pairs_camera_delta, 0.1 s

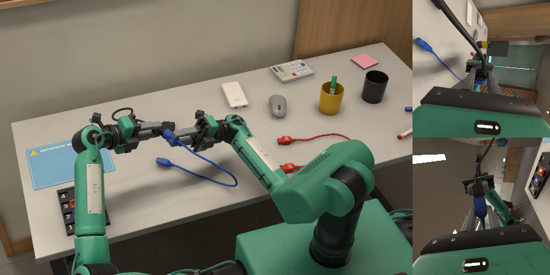R -88 3 1668, -81 14 -57, -34 67 66, 27. L -146 -22 1663, 80 -15 58, 35 -67 -66, 27. Base. Camera 1349, 1 -73 -68

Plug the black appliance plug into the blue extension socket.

R: position x=-1 y=-1 z=+0 rotation rx=-0.1 ry=+0.2 rz=+0.2 grip=-10 | L: position x=+6 y=+3 z=+0 rotation rx=-0.1 ry=+0.3 rz=+0.3 grip=-27 | base forward=+0 left=+0 turn_left=+0.0
